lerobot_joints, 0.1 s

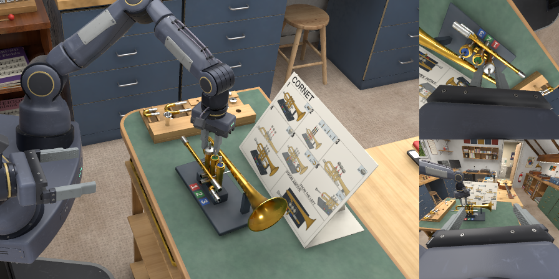R joints 39 -38 -15 137 65 72 59, 292 -263 399, 86 48 -15, 50 -86 13, 110. L joints 9 49 40 81 -50 75 -74, 533 113 158, 0 1 -100, -89 45 0, 27. Torso joints 576. Base. Camera 542 -982 1130, -1 76 -65, 99 7 7
{"right_j1.pos": 38.7, "right_j2.pos": -38.1, "right_j3.pos": -15.4, "right_j4.pos": 136.9, "right_j5.pos": 64.9, "right_j6.pos": 72.4, "right_j7.pos": 59.2, "right_grip.pos": 100, "left_j1.pos": 9.2, "left_j2.pos": 48.6, "left_j3.pos": 40.0, "left_j4.pos": 81.4, "left_j5.pos": -50.1, "left_j6.pos": 75.2, "left_j7.pos": -73.5, "left_grip.pos": 24, "t1.pos": 575.5, "forward.pos": 0.0, "left.pos": 0.0, "turn_left.pos": 0.0}

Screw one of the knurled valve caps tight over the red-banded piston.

{"right_j1.pos": 38.7, "right_j2.pos": -38.1, "right_j3.pos": -15.4, "right_j4.pos": 136.9, "right_j5.pos": 64.9, "right_j6.pos": 72.3, "right_j7.pos": 59.2, "right_grip.pos": 100, "left_j1.pos": 9.2, "left_j2.pos": 48.7, "left_j3.pos": 40.1, "left_j4.pos": 81.3, "left_j5.pos": -50.1, "left_j6.pos": 75.3, "left_j7.pos": -73.5, "left_grip.pos": 33, "t1.pos": 575.6, "forward.pos": 0.0, "left.pos": 0.1, "turn_left.pos": 0.0}
